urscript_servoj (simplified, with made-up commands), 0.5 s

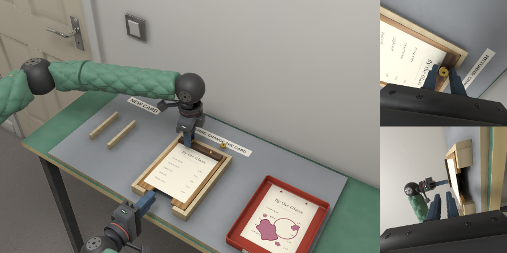R joints 91 48 -112 141 -19 -74 13, 657 -70 93, 94 34 -4, -4 -1 -100, 13. L joints 88 27 -81 83 87 -97 0, 885 58 78, 0 0 -100, 83 55 0, 27. Torso joints 574. Base. Camera 331 -679 1026, 43 57 -69, 80 -60 0
right: servoj([1.5799, 0.8457, -1.9501, 2.4628, -0.3274, -1.2997, 0.2333])
right: rq_move(224)
left: servoj([1.5349, 0.4645, -1.4181, 1.4566, 1.5160, -1.6987, -0.0008])
left: rq_move(192)
set_torso([0.574])
set_base([0.000, 0.000, 0.0000])

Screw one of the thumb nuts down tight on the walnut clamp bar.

right: servoj([1.5776, 0.8453, -1.9513, 2.4619, -0.3309, -1.3000, 0.2342])
left: servoj([1.5277, 0.4643, -1.4098, 1.4556, 1.5108, -1.7035, 1.1344])
set_torso([0.575])
set_base([0.000, 0.000, -0.0001])
